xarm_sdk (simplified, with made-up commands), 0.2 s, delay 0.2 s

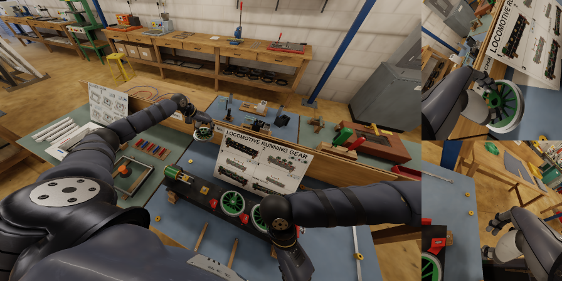R 236 -154 228, 0 0 -100, -50 -87 0, 28, tips 14 25 124, 24 68 126, 6 68 125, -10 41 66, -21 39 60. L 592 309 241, 0 1 -100, -70 72 1, 37, tips 15 -22 124, 25 -71 125, 6 -75 125, -10 -43 56, -22 -42 51. Base. Camera 122 37 772, 60 30 -74, 45 -89 0
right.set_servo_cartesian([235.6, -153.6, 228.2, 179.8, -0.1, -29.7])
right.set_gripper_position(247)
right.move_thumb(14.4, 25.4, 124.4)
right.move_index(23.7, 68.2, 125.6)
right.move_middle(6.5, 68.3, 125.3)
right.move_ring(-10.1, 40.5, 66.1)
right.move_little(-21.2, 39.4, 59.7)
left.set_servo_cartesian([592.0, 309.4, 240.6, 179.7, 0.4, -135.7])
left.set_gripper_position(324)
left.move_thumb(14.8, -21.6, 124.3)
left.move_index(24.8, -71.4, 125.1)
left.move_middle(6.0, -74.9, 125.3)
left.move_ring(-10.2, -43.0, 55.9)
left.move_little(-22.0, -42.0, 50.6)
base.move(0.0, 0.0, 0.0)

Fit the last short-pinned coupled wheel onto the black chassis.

right.set_servo_cartesian([235.0, -154.4, 228.4, 179.9, -0.2, -29.7])
right.set_gripper_position(246)
right.move_thumb(14.6, 26.0, 124.5)
right.move_index(23.7, 68.3, 125.6)
right.move_middle(6.5, 68.4, 125.3)
right.move_ring(-10.2, 40.3, 65.5)
right.move_little(-20.9, 39.5, 59.7)
left.set_servo_cartesian([494.5, 245.0, 234.0, 179.8, -0.1, -115.6])
left.set_gripper_position(189)
left.move_thumb(19.1, -59.7, 110.2)
left.move_index(21.0, -53.3, 120.0)
left.move_middle(5.6, -52.6, 116.7)
left.move_ring(-10.6, -42.5, 55.7)
left.move_little(-21.5, -41.5, 50.9)
